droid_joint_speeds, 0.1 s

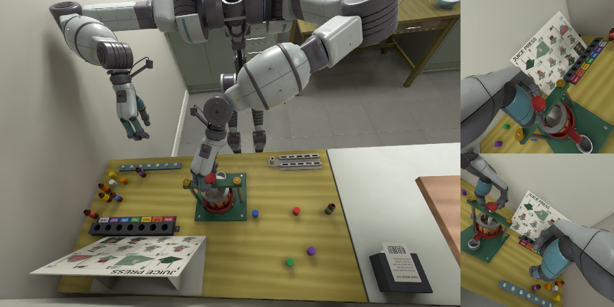R joints 152 80 -134 132 70 -67 56, 539 -350 346, -1 0 -100, 100 -2 -1, 40, tips 21 28 153, 34 89 155, 9 88 154. L joints 118 21 -114 101 66 -51 69, 707 -107 259, 0 0 -100, -91 41 0, 38, tips 21 -31 153, 34 -89 155, 9 -90 154. Torso joints 551. Base. Camera 1045 54 899, -55 -12 -82, -2 99 -13

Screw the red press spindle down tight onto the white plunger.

[-0.01, -0.03, 0.00, 0.01, 0.00, 0.00, 0.03, 0.66, 0.000, 0.000, 0.000, 0.000, 0.000, 0.000, 0.000, 0.000, 0.000, -0.10, 0.16, 0.06, -0.16, 0.81, 0.61, -1.80, 0.80, 0.000, 0.000, 0.000, 0.000, 0.000, 0.000, 0.000, 0.000, 0.000, 0.000, 0.000, 0.000, 0.00]
